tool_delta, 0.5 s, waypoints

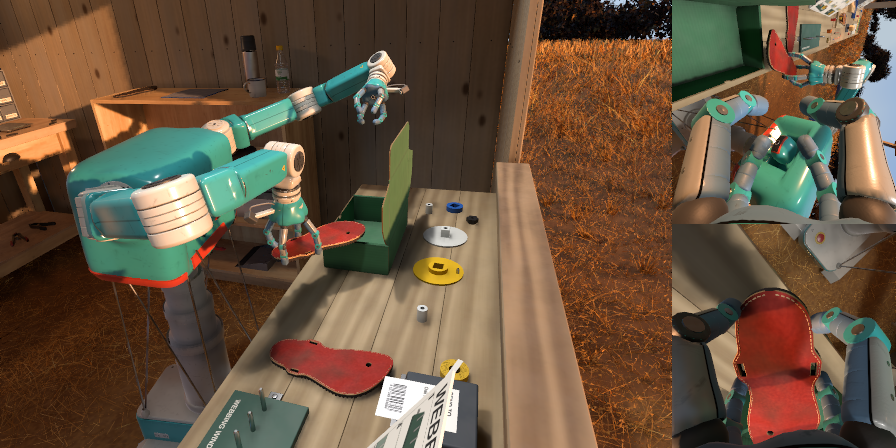R -126 476 846, -3 100 8, 20 -7 98, 90, tips 0 -52 124, 35 0 122, 0 52 127, -61 0 125. L 77 269 1215, -26 51 -82, 57 -61 -55, 40, tips 0 27 123, 27 0 123, 0 -27 123, -26 0 123. Base. Camera 1401, -2 45 89, 100 5 0

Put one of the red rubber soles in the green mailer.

R387656503508498433485t500519498i476497492m503476498r533496499 L500500500500500500501t500500500i500500500m500500500r500500500 B500500500
